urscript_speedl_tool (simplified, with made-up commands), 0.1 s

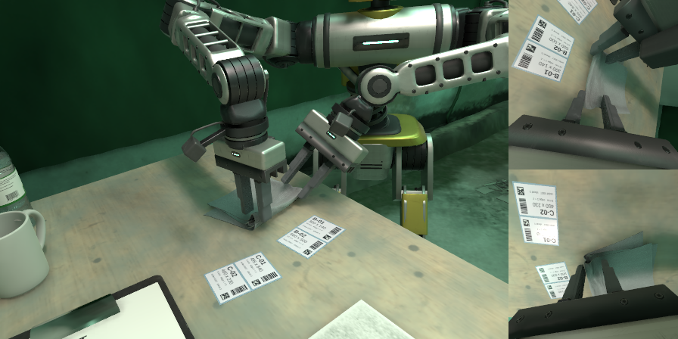R -30 327 507, 2 100 -2, -70 3 71, 31. L 42 323 568, -66 75 -9, -62 -47 63, 30. Camera 1255, -4 45 89, 100 10 0

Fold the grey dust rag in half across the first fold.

right: speedl(in_tool([-0.002, -0.035, -0.013, 0.17, 0.03, -0.01]), a=5)
right: rq_move(147)
left: speedl(in_tool([0.015, -0.024, -0.030, 0.00, 0.00, 0.00]), a=5)
left: rq_move(161)
